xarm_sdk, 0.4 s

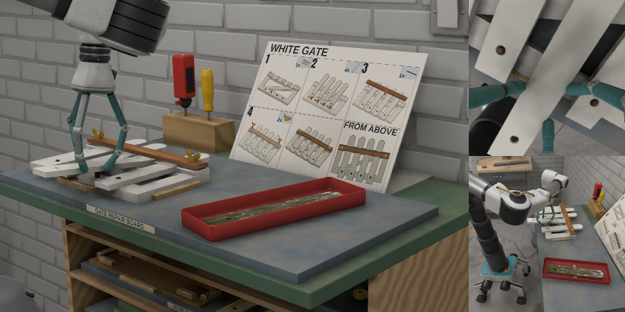R 434 8 73, -13 -1 -99, 16 -99 -1, 52, tips 0 -35 201, 26 17 200, -26 17 199. Base. Camera -217 -1366 478, 57 78 -26, 80 -60 -3
arm.set_servo_cartesian([434.0, 7.9, 72.9, -179.2, 7.4, 9.2])
arm.set_gripper_position(252)
arm.move_thumb(0.0, -34.8, 200.6)
arm.move_index(25.9, 17.1, 200.1)
arm.move_middle(-25.8, 17.1, 199.2)
base.move(0.0, 0.0, 0.0)

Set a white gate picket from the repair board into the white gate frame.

arm.set_servo_cartesian([485.4, 17.3, 64.6, -179.0, 5.3, 9.3])
arm.set_gripper_position(179)
arm.move_thumb(0.0, -11.5, 195.4)
arm.move_index(18.9, 0.1, 196.9)
arm.move_middle(-19.0, 0.2, 195.9)
base.move(0.1, 0.1, 0.0)
